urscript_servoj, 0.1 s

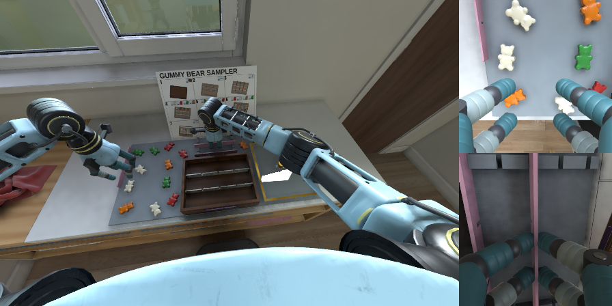R joints 62 1 -71 57 50 -83 52, 565 9 35, 17 1 -99, 99 1 17, 0, tips 19 -7 130, 19 7 130, -19 7 130, -19 -7 130. L joints 55 77 -55 124 -96 94 -46, 389 308 158, 0 0 -100, 0 -100 0, 35, tips 19 26 131, 19 -26 131, -19 -26 131, -19 26 131. Torso joints 706. Base. Camera 125 -6 594, 56 -7 -83, -11 -99 0
servoj([1.0875, 0.0258, -1.2395, 1.0026, 0.8673, -1.4410, 0.9013]) # right
rq_move(255) # right
set_thumb([0.019, -0.007, 0.130]) # right
set_index([0.019, 0.007, 0.130]) # right
set_middle([-0.019, 0.007, 0.130]) # right
set_ring([-0.019, -0.007, 0.130]) # right
servoj([0.9621, 1.3429, -0.9663, 2.1570, -1.6745, 1.6483, -0.8011]) # left
rq_move(175) # left
set_thumb([0.019, 0.026, 0.131]) # left
set_index([0.019, -0.026, 0.131]) # left
set_middle([-0.019, -0.026, 0.131]) # left
set_ring([-0.019, 0.026, 0.131]) # left
set_torso([0.706])
set_base([0.000, 0.000, 0.0000])

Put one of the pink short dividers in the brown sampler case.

servoj([1.1324, 0.0683, -1.2302, 1.1190, 0.9182, -1.5221, 0.8784]) # right
set_thumb([0.019, 0.021, 0.112]) # right
set_index([0.019, -0.032, 0.098]) # right
set_middle([-0.019, -0.032, 0.098]) # right
set_ring([-0.019, 0.031, 0.098]) # right
servoj([0.9620, 1.3436, -0.9662, 2.1583, -1.6745, 1.6480, -0.8005]) # left
set_base([0.000, 0.000, -0.0001])
